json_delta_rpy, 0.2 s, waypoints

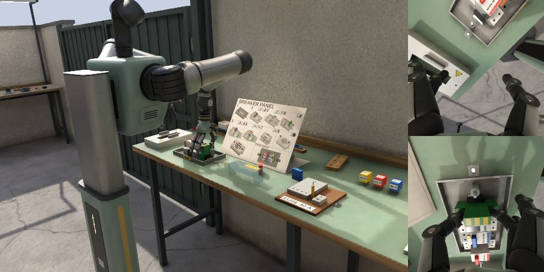R 449 11 59, -2 2 -100, -100 6 2, 38, tips 0 -27 143, 23 78 145, 0 28 146, -23 78 145. L 397 255 158, 1 0 -100, -86 -51 -1, 104, tips 0 61 145, 23 -99 133, 0 -60 146, -23 -102 129. Base. Camera -611 -1131 603, 65 70 -29, 72 -69 -6

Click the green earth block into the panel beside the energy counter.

{"right": {"position": {"x": -0.9, "y": -0.6, "z": -12.5}, "rotation": {"roll": 0.0, "pitch": 0.1, "yaw": 0.0}, "grip": 0.18, "thumb": {"thumb_x": 0.0, "thumb_y": 32.9, "thumb_z": -14.2}, "index": {"index_x": 0.0, "index_y": 0.1, "index_z": -0.1}, "middle": {"middle_x": 0.0, "middle_y": -51.0, "middle_z": -29.0}, "ring": {"ring_x": 0.0, "ring_y": -0.3, "ring_z": 0.1}}, "left": {"position": {"x": 0.4, "y": 0.1, "z": -0.4}, "rotation": {"roll": 0.0, "pitch": 0.1, "yaw": 0.0}, "thumb": {"thumb_x": 0.0, "thumb_y": 0.4, "thumb_z": 0.0}, "index": {"index_x": 0.0, "index_y": -3.5, "index_z": -3.4}, "middle": {"middle_x": 0.0, "middle_y": -0.3, "middle_z": -0.1}, "ring": {"ring_x": 0.0, "ring_y": -0.1, "ring_z": -0.1}}}
